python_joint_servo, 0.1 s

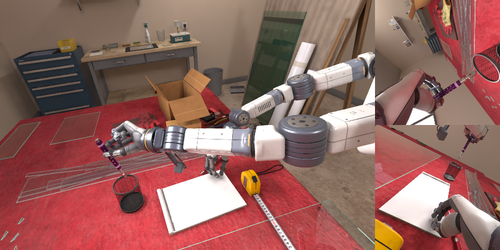R joints 70 -18 -93 33 93 -35 0, 488 237 24, -16 22 -96, 66 75 6, 6, tips 15 36 124, 24 56 125, 6 57 125, -10 43 56, -22 42 50. L joints 86 47 -96 38 136 -5 -123, 713 488 237, 69 68 -25, -70 71 1, 10, tips 14 -34 124, 23 -59 125, 6 -59 125, -10 -43 56, -22 -42 51. Torso joints 552. Camera 266 737 579, 48 -70 -53, -85 -51 -9
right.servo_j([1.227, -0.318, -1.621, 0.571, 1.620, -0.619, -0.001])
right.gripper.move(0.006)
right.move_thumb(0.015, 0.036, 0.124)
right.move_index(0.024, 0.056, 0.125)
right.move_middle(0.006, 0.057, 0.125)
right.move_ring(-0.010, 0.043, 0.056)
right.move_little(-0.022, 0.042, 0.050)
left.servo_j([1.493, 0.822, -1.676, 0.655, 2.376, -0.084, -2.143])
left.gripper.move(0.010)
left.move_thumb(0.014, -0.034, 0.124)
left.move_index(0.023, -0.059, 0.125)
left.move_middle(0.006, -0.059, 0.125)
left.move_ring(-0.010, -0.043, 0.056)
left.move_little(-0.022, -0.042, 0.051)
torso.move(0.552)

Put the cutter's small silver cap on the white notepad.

right.servo_j([1.224, -0.317, -1.621, 0.570, 1.619, -0.617, -0.004])
right.gripper.move(0.000)
right.move_thumb(0.015, 0.044, 0.122)
right.move_index(0.023, 0.052, 0.123)
right.move_middle(0.006, 0.054, 0.123)
right.move_little(-0.021, 0.042, 0.050)
left.servo_j([1.492, 0.820, -1.673, 0.652, 2.376, -0.087, -2.145])
left.gripper.move(0.000)
left.move_thumb(0.015, -0.050, 0.119)
left.move_index(0.022, -0.050, 0.122)
left.move_middle(0.006, -0.052, 0.122)
left.move_ring(-0.011, -0.043, 0.056)
